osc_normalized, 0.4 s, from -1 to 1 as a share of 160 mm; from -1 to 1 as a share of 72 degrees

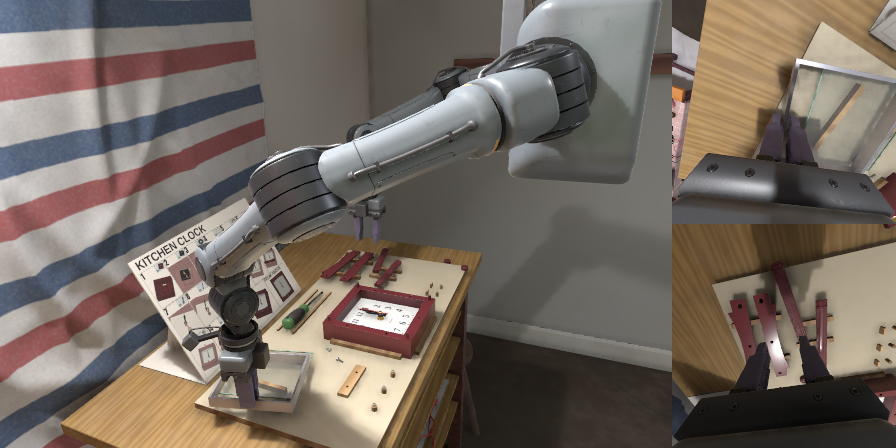R 503 -273 115, 0 0 -100, -100 2 0, 42. L 492 362 57, 0 0 -100, 27 -96 0, 12. Base. Camera -9 960 697, 41 -83 -37, -90 -42 -6

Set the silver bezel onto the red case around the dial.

[0.000, 0.000, 0.000, 0.000, 0.000, 0.000, 0.11, 0.003, 0.000, 0.022, 0.000, 0.000, 0.000, 0.99, 0.000, 0.000, 0.000]
